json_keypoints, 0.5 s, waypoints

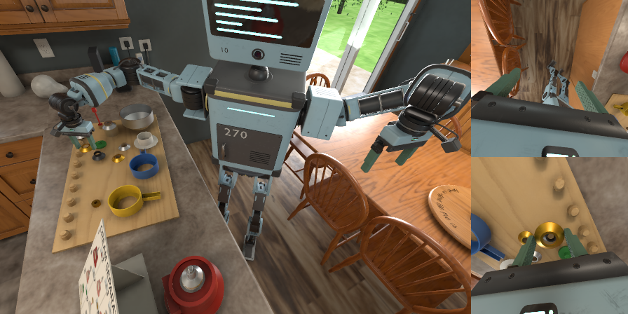R 212 -693 124, 1 -1 -100, 22 -98 1, 57. L 271 403 388, 0 0 -100, 49 -87 0, 110. Base. Camera 786 75 797, -71 -12 -69, -23 97 6
{"right": {"points": [210.6, -692.3, 243.6, 203.7, -655.6, 123.2, 220.6, -730.5, 123.9]}, "left": {"points": [270.7, 402.7, 508.1, 302.5, 346.4, 387.9, 239.4, 460.1, 388.2]}, "base": [0.0, 0.0, 0.000]}

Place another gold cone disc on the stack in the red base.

{"right": {"points": [302.4, -538.5, 269.8, 284.3, -507.6, 149.8, 323.9, -567.7, 149.9]}, "left": {"points": [270.8, 403.1, 507.9, 302.6, 346.6, 387.8, 239.5, 460.3, 388.0]}}
